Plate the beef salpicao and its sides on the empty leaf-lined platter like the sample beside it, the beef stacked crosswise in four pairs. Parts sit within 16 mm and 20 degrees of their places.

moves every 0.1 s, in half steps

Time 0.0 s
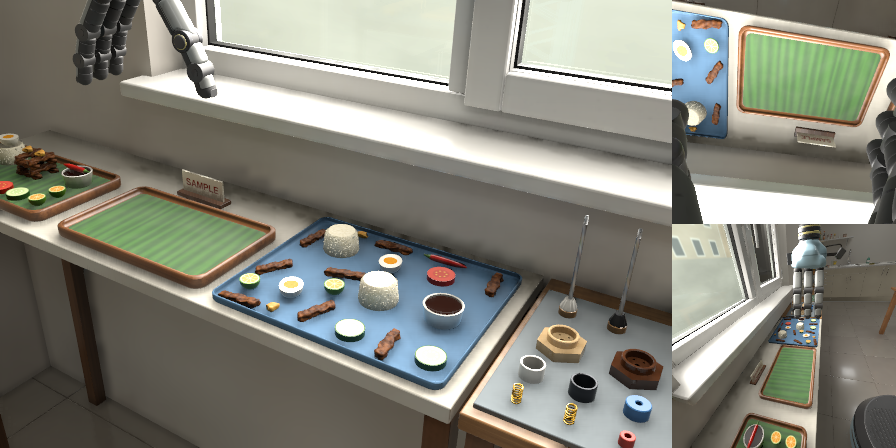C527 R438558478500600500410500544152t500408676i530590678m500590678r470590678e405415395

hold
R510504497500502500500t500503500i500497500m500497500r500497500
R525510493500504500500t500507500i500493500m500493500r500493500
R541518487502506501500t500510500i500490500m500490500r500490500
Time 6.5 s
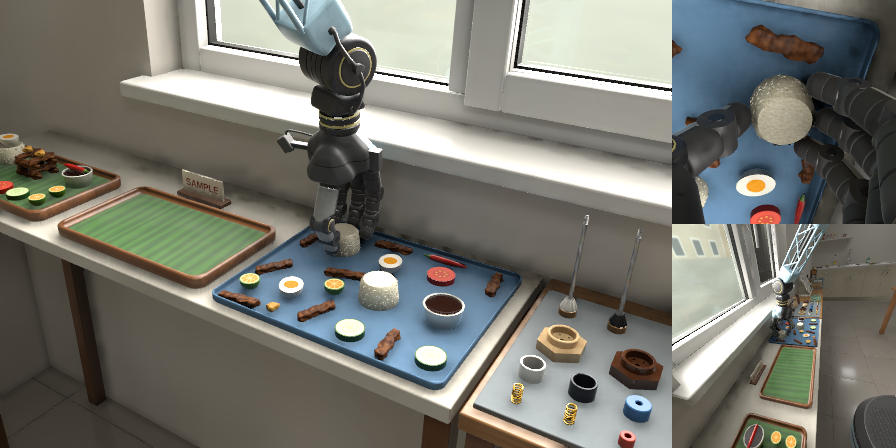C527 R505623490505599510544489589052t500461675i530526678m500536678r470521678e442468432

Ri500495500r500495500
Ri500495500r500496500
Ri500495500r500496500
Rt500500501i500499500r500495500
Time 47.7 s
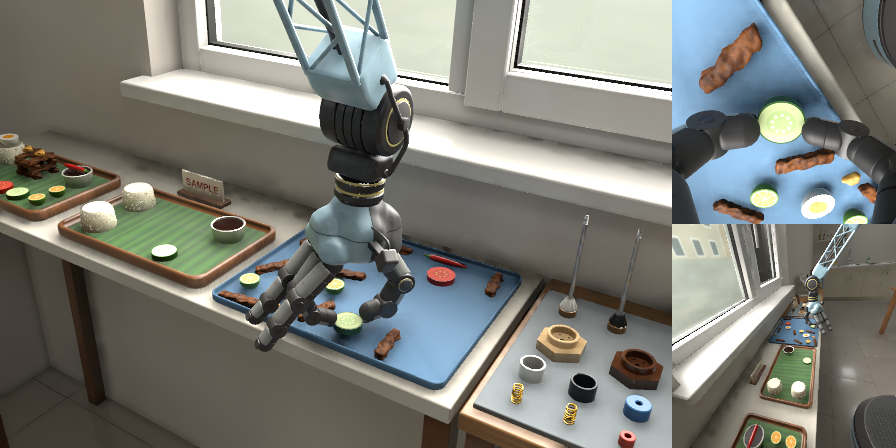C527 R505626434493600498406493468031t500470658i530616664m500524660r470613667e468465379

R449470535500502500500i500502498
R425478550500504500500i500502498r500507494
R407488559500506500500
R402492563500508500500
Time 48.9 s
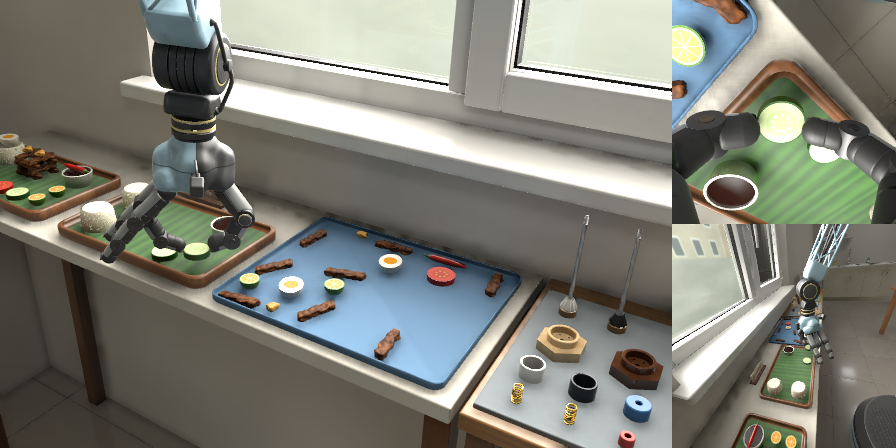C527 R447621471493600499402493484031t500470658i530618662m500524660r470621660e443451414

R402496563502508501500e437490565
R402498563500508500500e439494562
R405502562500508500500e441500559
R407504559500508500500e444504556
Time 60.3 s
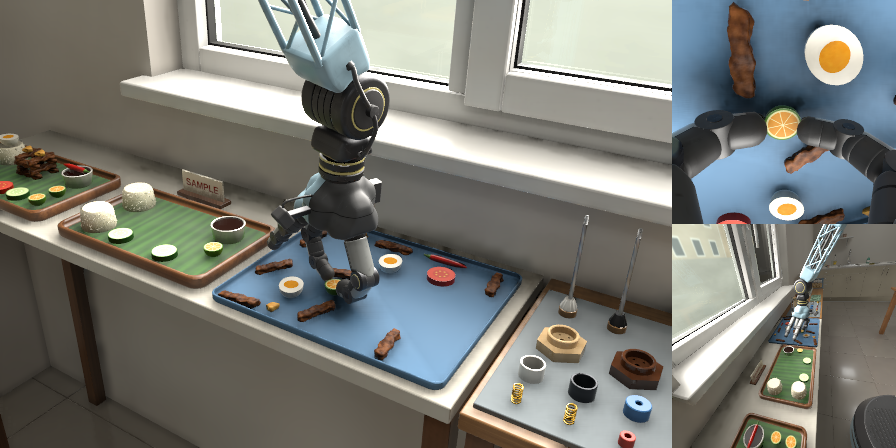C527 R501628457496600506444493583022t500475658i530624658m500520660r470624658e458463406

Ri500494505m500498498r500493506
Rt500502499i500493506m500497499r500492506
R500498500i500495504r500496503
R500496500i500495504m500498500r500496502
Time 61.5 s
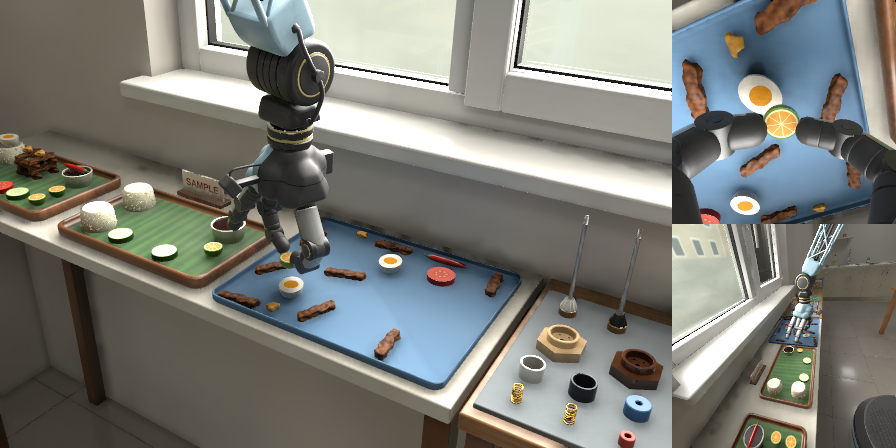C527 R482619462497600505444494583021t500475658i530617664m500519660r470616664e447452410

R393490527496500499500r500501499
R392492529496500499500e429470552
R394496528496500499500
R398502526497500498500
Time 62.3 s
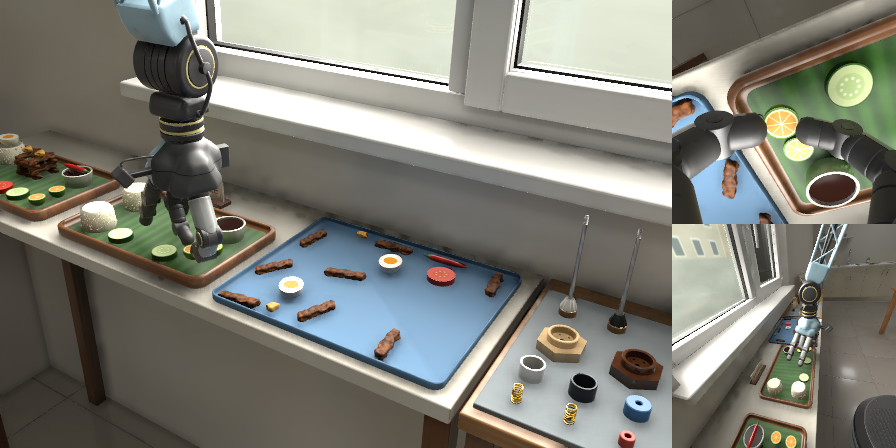C527 R448622471499600501445499583021t500475658i530617663m500519660r470617663e425446429

R497518500
R500506500
hold
hold
R500506500
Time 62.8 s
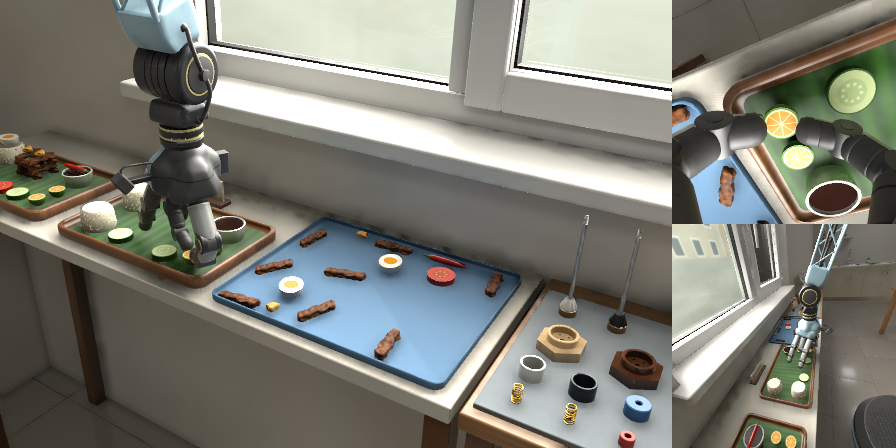C527 R448624471499600501445499583021t500475658i530617663m500519660r470617663e425448430

R501510498m500499500
R501510498t500499500m500501500
hold
Rt500498500m500502500
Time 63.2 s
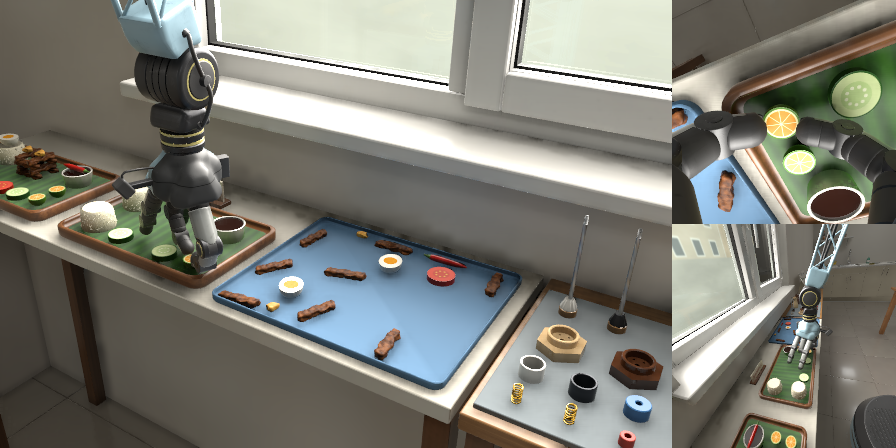C527 R448626471499600501445498583022t500475658i530617663m500520660r470617663e426449431

R500498500t500498500i500501499m500503500r500501499
R500496500t500497500i500504497m500505500r500504497
R500492500t500499500i500506495r500506496
R504480501r500506496
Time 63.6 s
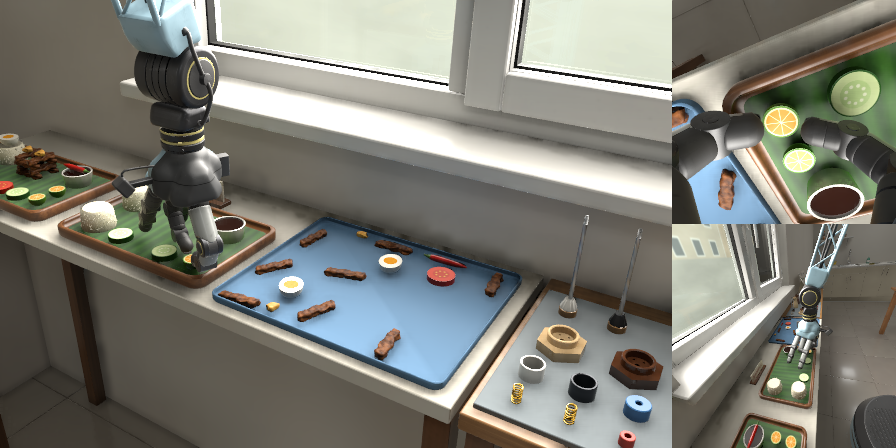C527 R448625471499600501445498583028t500472658i530620661m500524660r470621660e426449431

R512470504499502502500i500504497
R529472508497508508500r500501499
R542484513494516515500r500501499
R556494515493520520500r500502498
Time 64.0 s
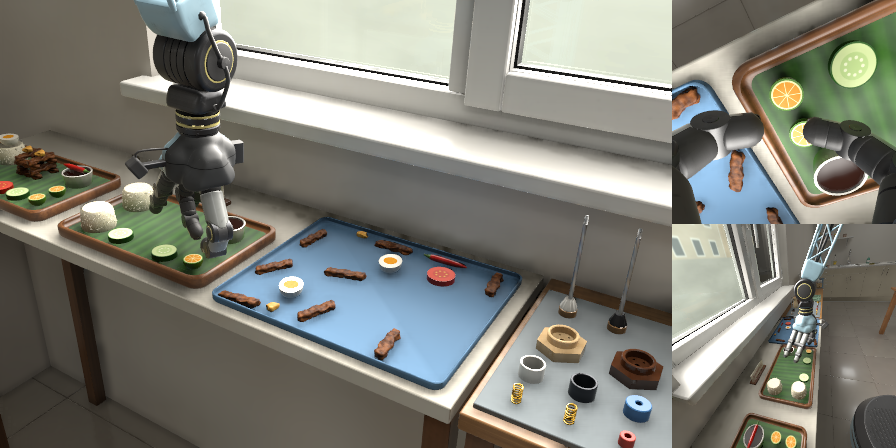C527 R453620472494600499450498586029t500473658i530624657m500525660r470623659e430448426

R559496517492522521500
R559500517492522521500
R562504517494522523500r500503497
R556506515497522522500
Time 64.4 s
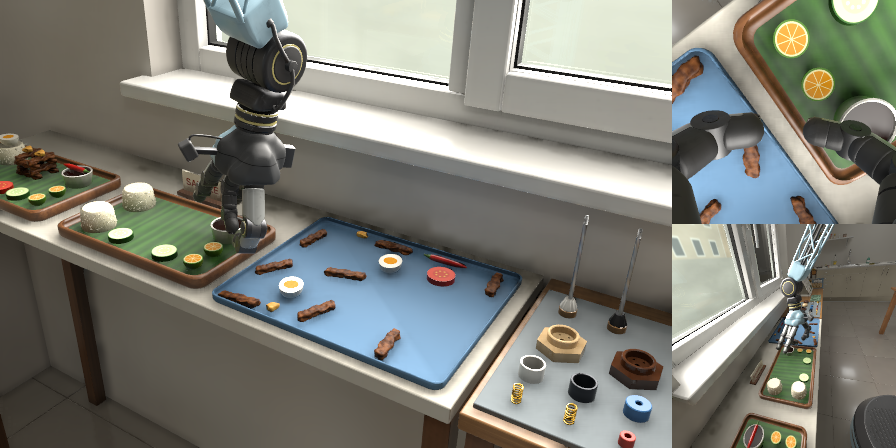C527 R464619476480598496463497593029t500473658i530624657m500525660r470622659e442458423

R550506513497522522500i500500499
R540508509498522523500
R533512509499522522500i500501499
R524514505500516517500
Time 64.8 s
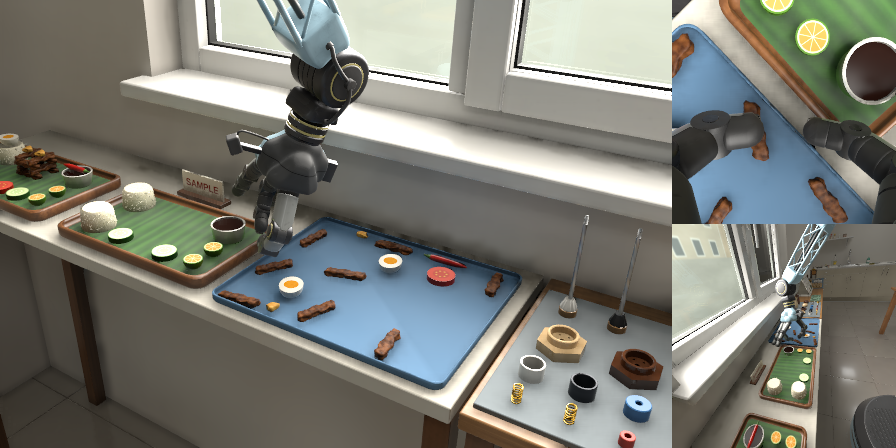C527 R474621478462592499481494598029t500473658i530624657m500525660r470622659e453469420

R515514503500510510500
R506510502
hold
R500500500500500500500
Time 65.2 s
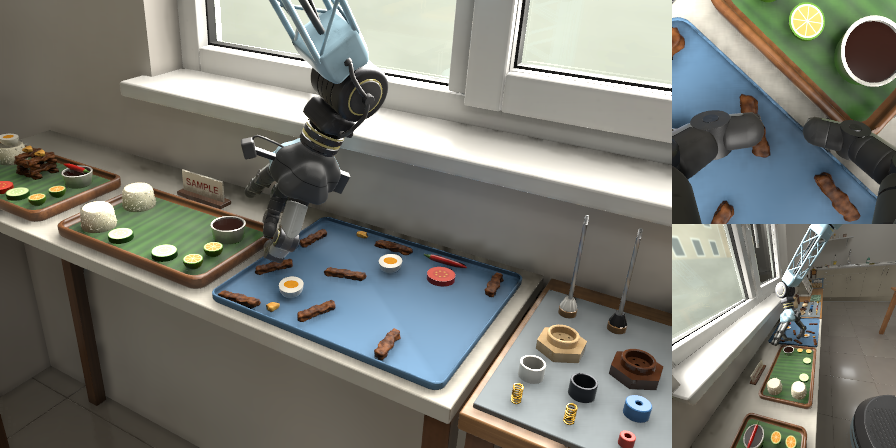C527 R476623479458591500486493599029t500473658i530625656m500525660r470622659e456474419

hold
hold
R500514500
R498528499
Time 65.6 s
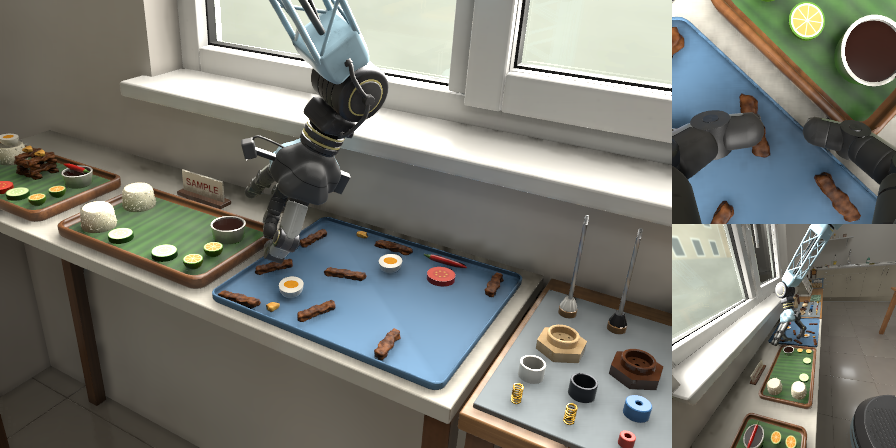C527 R476624479457591500486493599029t500473658i530625657m500525660r470622659e457475419

R500528500
R503514500
R510504500
R518504498
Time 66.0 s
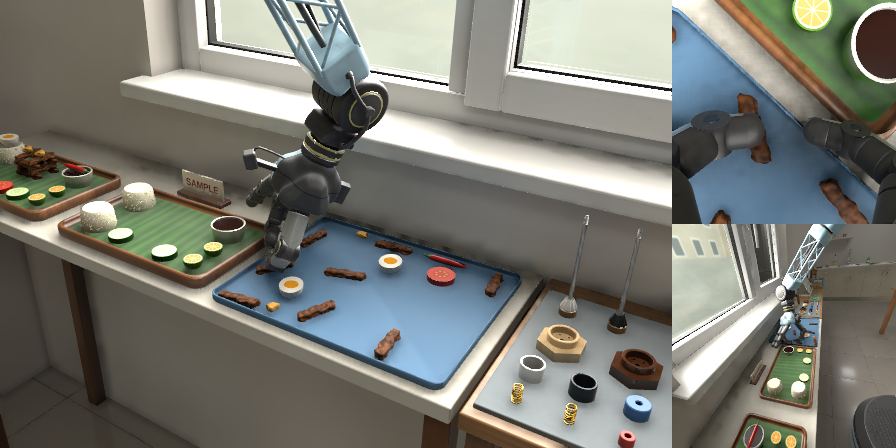C527 R477627479458591500486493599029t500473657i530625657m500525660r470622659e458478420

R524504497
R526504498
R526504498t500499502
R524502497
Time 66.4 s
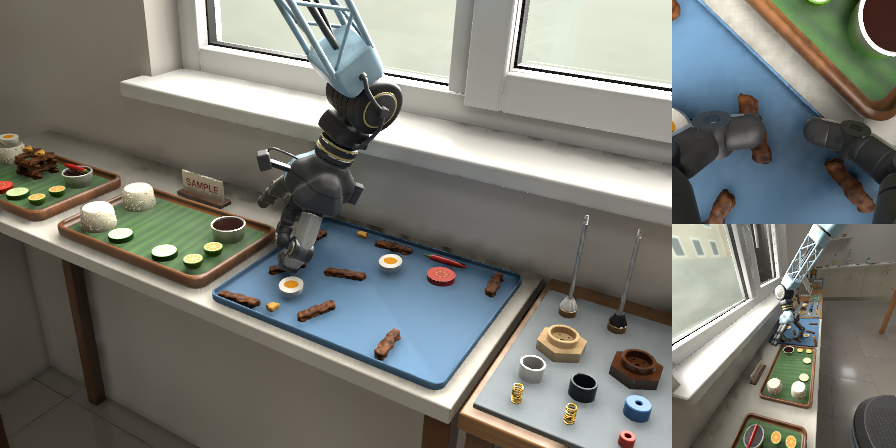C527 R482628479458591500486493599028t500474657i530625657m500525660r470622659e459480419

R516498499
R506492499t500498502
R502486497504494501500
R507482490506484502500t500499500
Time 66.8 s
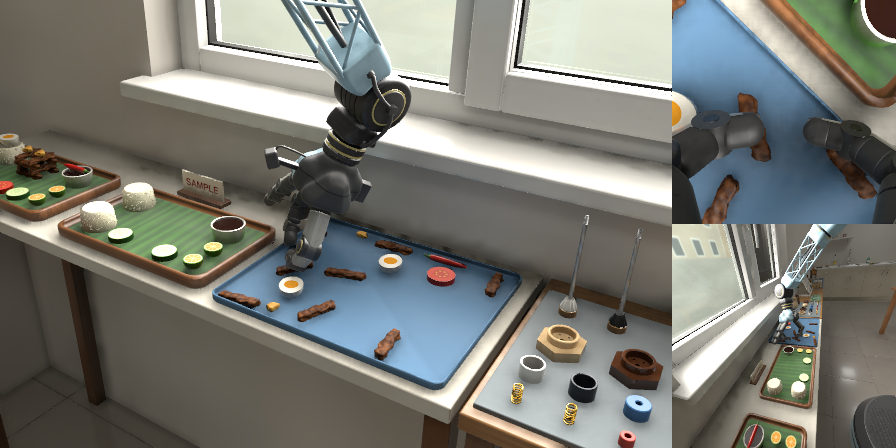C527 R484627479458591500485493599029t500473659i530625657m500525660r470622659e460480418

R513486485510474503500t500500499e509500487
R517494483512470504500
R515500482509472504500
R512504484508480503500
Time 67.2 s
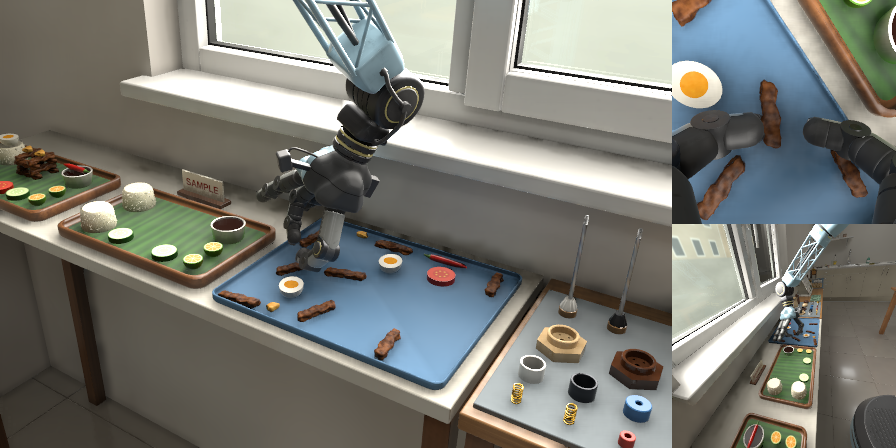C527 R487624475456590499468485593029t500472658i530625657m500525660r470622659e462481415

R506504492503490502500
hold
hold
hold
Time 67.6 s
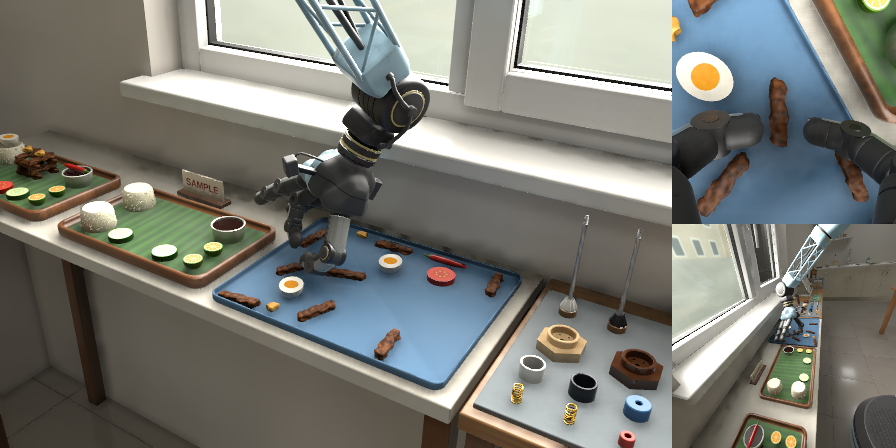C527 R488625474455589498461483591029t500473658i530625657m500525660r470622659e463482414

R500512500501498498500t500504500m500496500r500502498
R500526500501496498500t500505500m500495500
R499526502500496500500m500495500
R499514502t500504500m500495500r500503497
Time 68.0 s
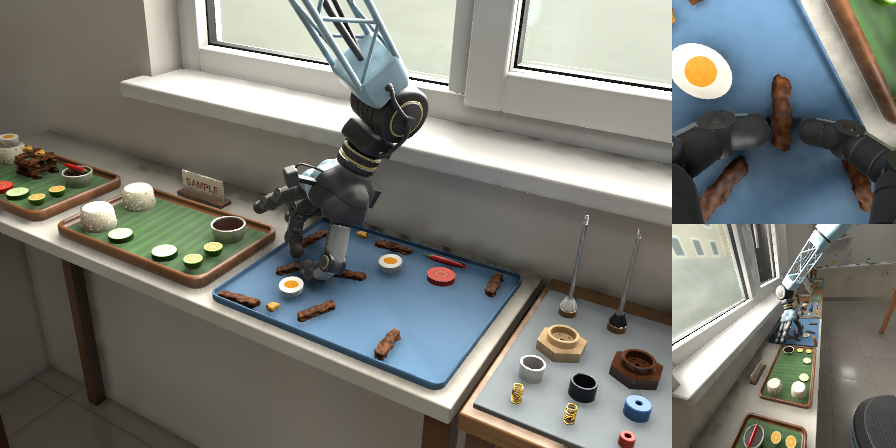C527 R488629474455589497459482590020t500477658i530625657m500520660r470621660e464485415

R498504499t500503500m500495500
Rt500503500m500495500
Rt500503500m500495500
Rt500504500m500495500
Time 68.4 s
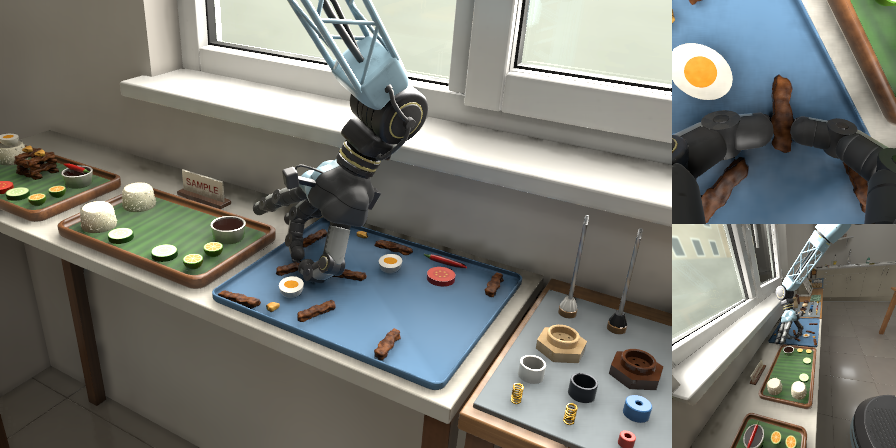C527 R488629474455589497459483590012t500480658i530625657m500515660r470621660e464485415

R500500500t500499500m500499500
Rt500500499i500497503m500497498r500502498
Ri500493506r500499500
Rt500502499i500493506m500496498r500498501
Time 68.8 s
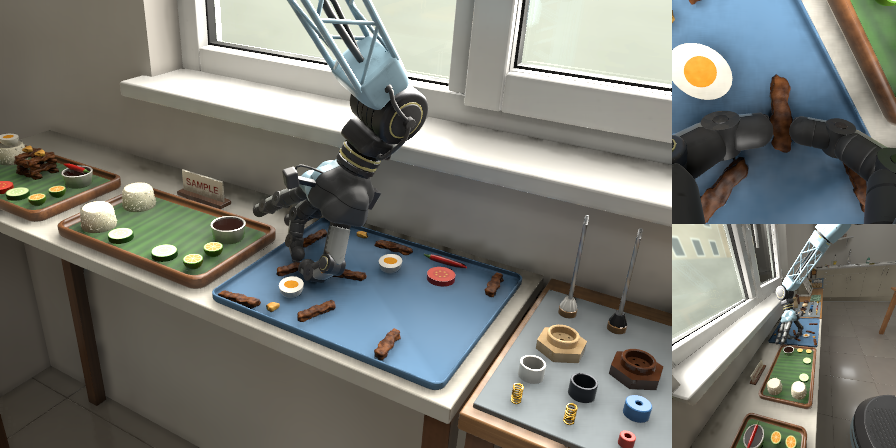C527 R488629474455589497459483590012t500479658i530621660m500514660r470618663e464485415

Rr500499501
R500498500i500495504m500497499
R500496500
R500492500i500497502r500503497
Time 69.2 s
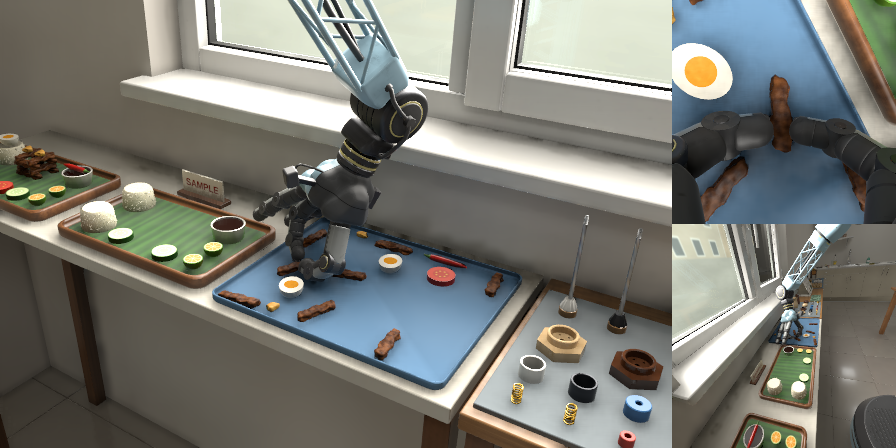C527 R488629474455589497459482590012t500480658i530615665m500514660r470618663e464485415

R499488502i500499500m500498499
R495474504t500501500i500501499r500502498
R487462508500504500500i500502498
R468458521500514500500i500503498r500506495
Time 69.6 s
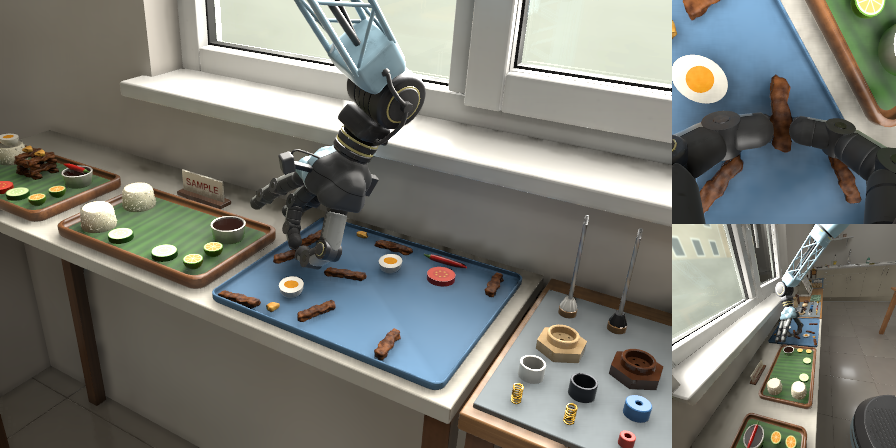C527 R486623475455589498461483591012t500480658i530616664m500514660r470615665e463481414

R449462537500524500500
R432472548500532500500
R427478551500538500500
R424484552502540501500
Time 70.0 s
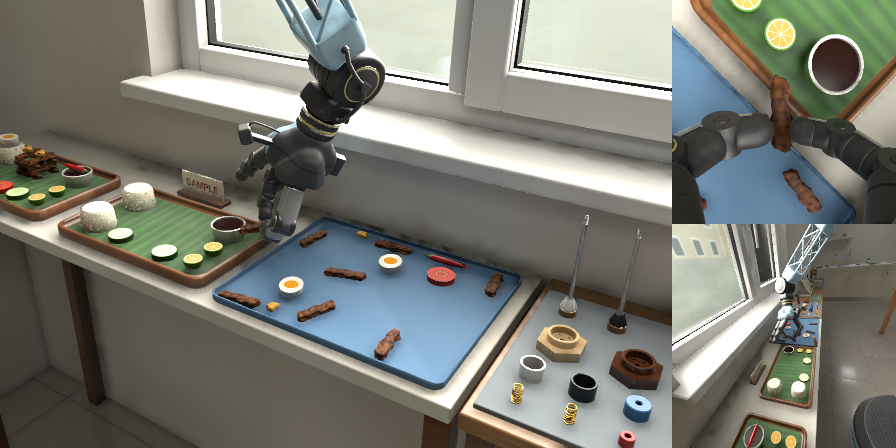C527 R472617485456590509485483597012t500480658i530618663m500514660r470617664e457471415

R425490555502540501500i500501500
R423492553500538503500
R422492555500538500500r500504496
R423496553500538500500
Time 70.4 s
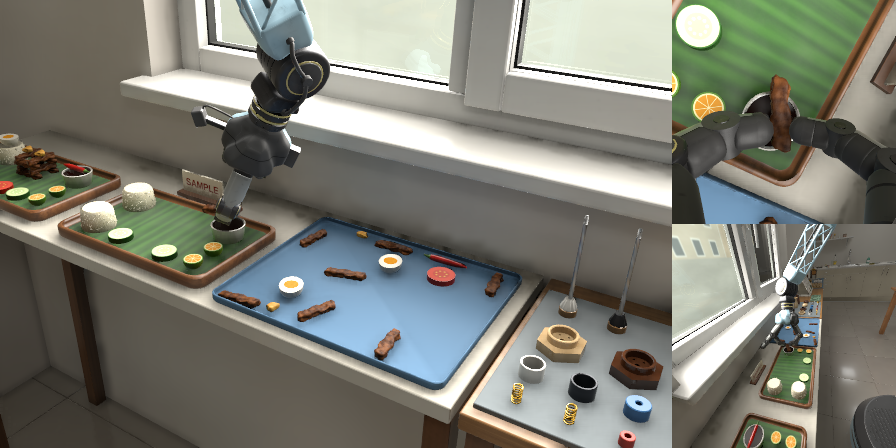C527 R456616497460589521513483598012t500480658i530619662m500514660r470616664e450464419

R423500553502538501500i500501499
R427508551502538501500
R433516546501538498500
R449528535501538498500i500499500
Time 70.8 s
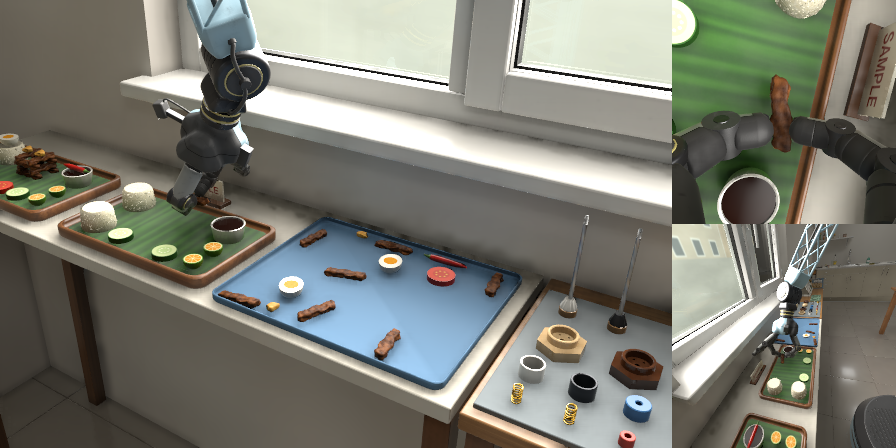C527 R443617507467589530537483592012t500480658i530619661m500514660r470615665e444460424

R467536523502534501500
R486536510502522501500
R496530502
R498516499501502498500
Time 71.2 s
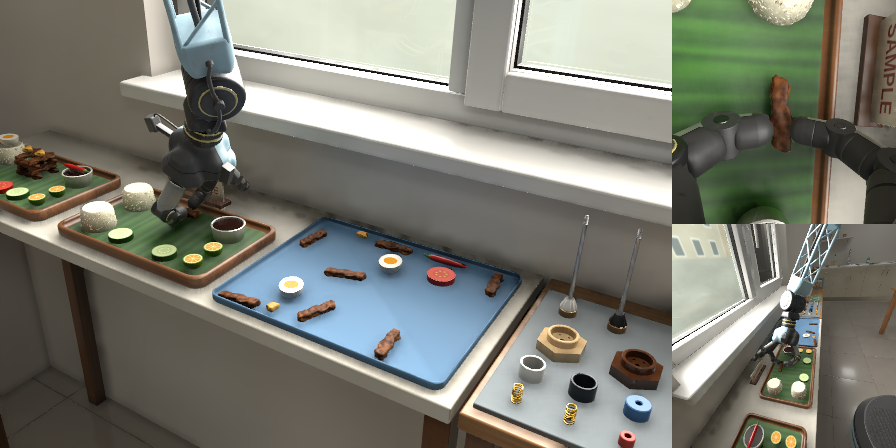C527 R438625510472589535552483584012t500480658i530618662m500514660r470615665e445464426

R500504500
hold
hold
R502506501r500505496
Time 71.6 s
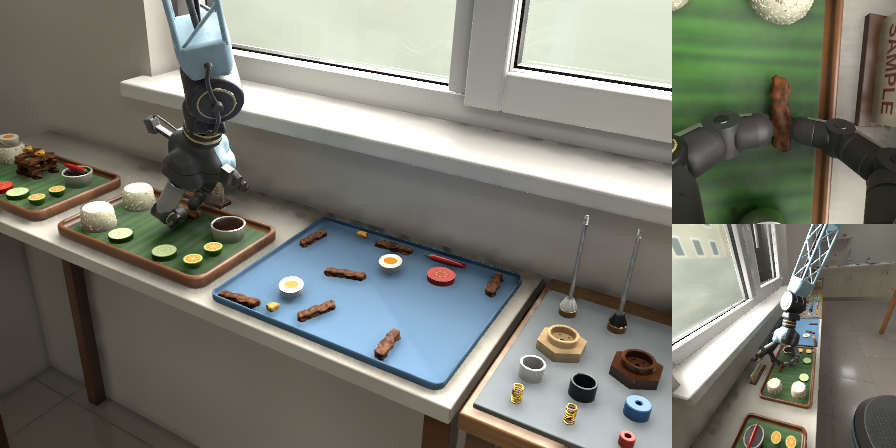C527 R438625510473589536552482584012t500480658i530618662m500514660r470615665e445464426

R502510501t500501500m500499500r500502499
R502510501t500499500m500501500r500501500
R500506500r500499501
Rt500498500m500502500
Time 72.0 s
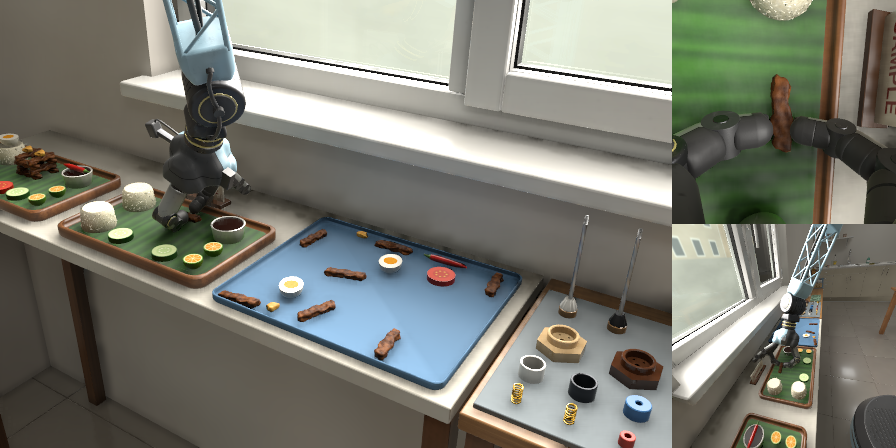C527 R439627510473589536552482584013t500479658i530618662m500515661r470616664e446466426

R500494500t500498500m500502500
R501476498t500495500m500504500
R506458492500496500500t500493500i500503498m500508500r500504497e480466493
R525452471498486499500t500496500i500505497r500506495
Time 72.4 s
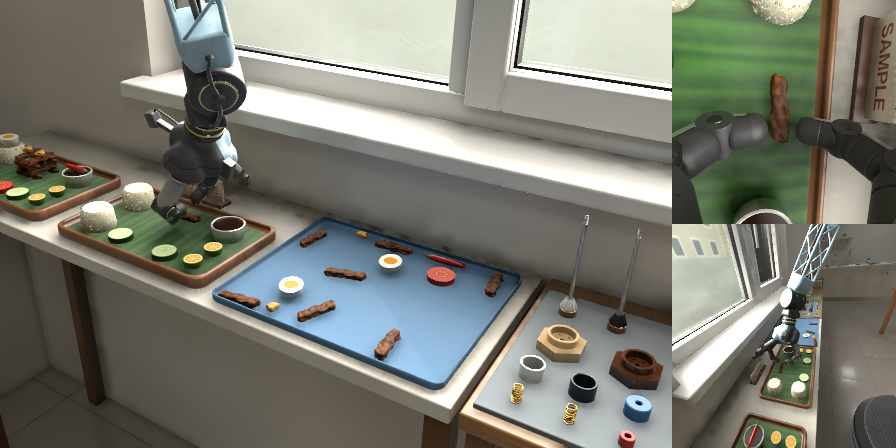C527 R439621509472589535550482585023t500474658i530620661m500520661r470617664e444462425

R547458450497476498500t500499500i500505496r500507494
R565472433498468496500
R571488423498464496500i500502498r500505496
R571500420498464496500r500504496
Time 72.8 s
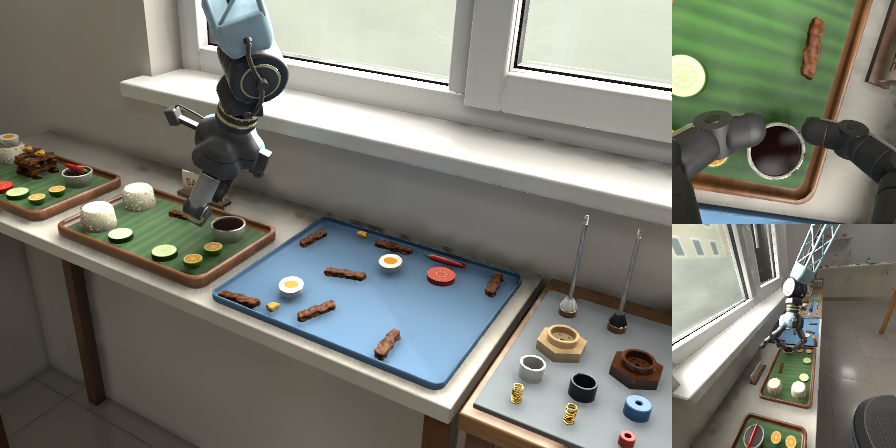C527 R451616496468590528531482593027t500474658i530623658m500524661r470621660e446457418

R571506423498464496500
R571508423498464496500
R571508423498464496500
R571510423498464496500
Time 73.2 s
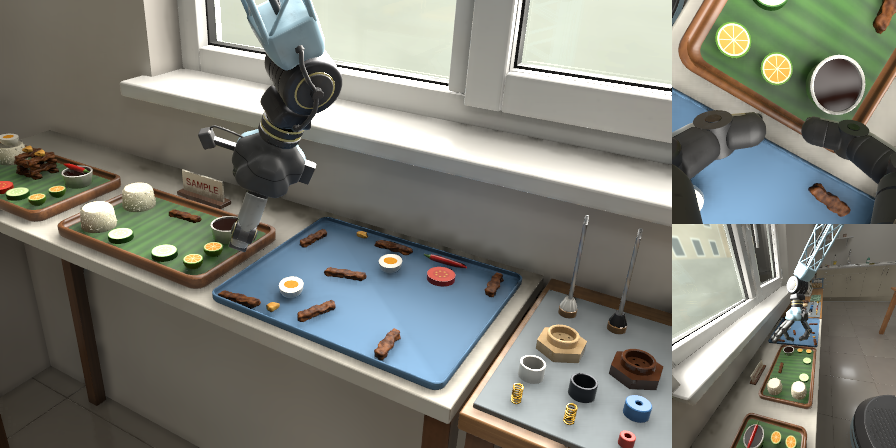C527 R466618480465592519505482598026t500474658i530624657m500524661r470624657e453460410

R570510422498464496500
R570508422499464494500
R569508424499464494500
R569510424501464496500
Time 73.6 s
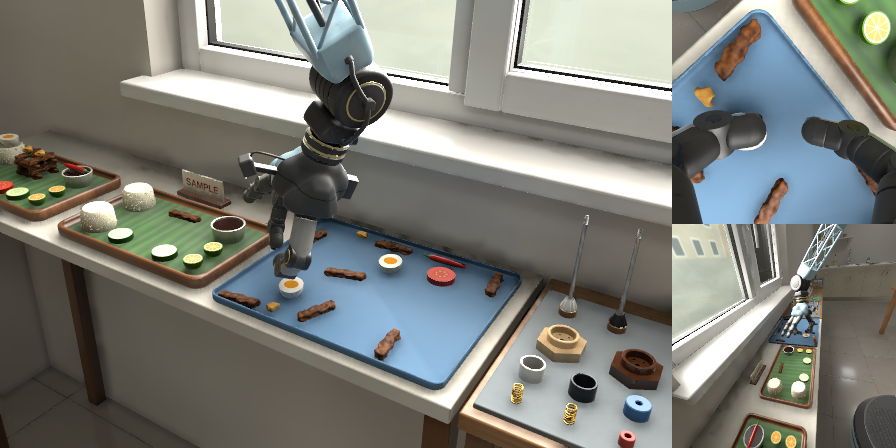C527 R481619463464593509478482596026t500474658i530624657m500524661r470624657e459463403

R569512426501464496500
R562512433501464496500e518518481
R549512444501466496500
R535516461500474497500
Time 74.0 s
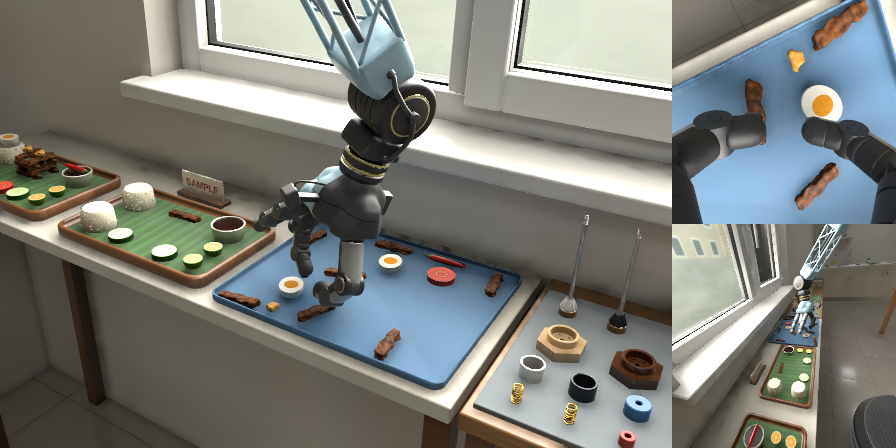C527 R495623448465594500451482585026t500474658i530624657m500524661r470624657e464467398

R524518473500484497500
R511512488
hold
hold
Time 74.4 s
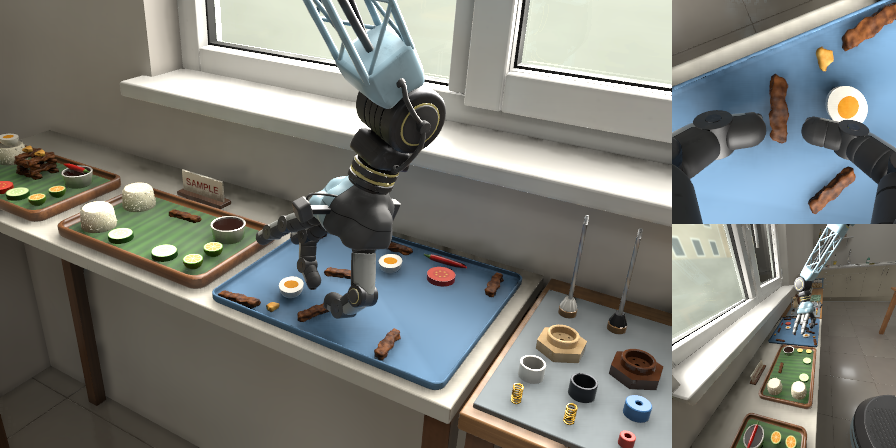C527 R497624445466594499447482583026t500474658i530624657m500524661r470624657e466470397

hold
R500516500t500502500m500498500
R500528500t500505500m500494500
R500526500500498500500
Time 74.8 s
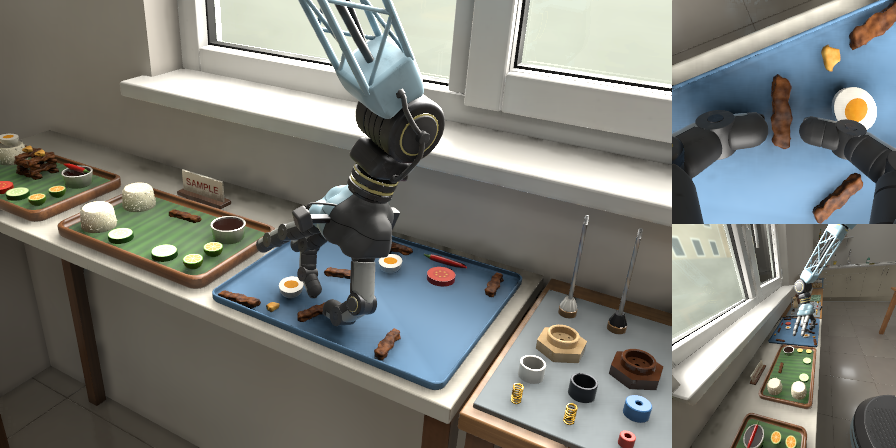C527 R497628445466594499447482583023t500476658i530624657m500522661r470624657e466472397

R499514502t500504500m500494500
Rt500503500m500494500
Rt500503500m500494500
Rt500503500m500494500
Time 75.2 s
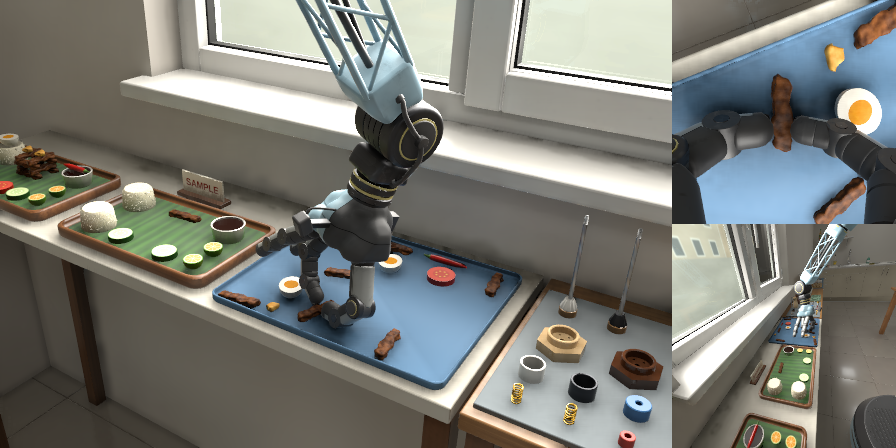C527 R497629445466594498446482583012t500480658i530624657m500515661r470624657e467473398

Rt500499499m500498498
Rt500501498i500496503m500496497r500496503
Ri500494505r500494505
Rt500503499i500493506m500496498r500494505
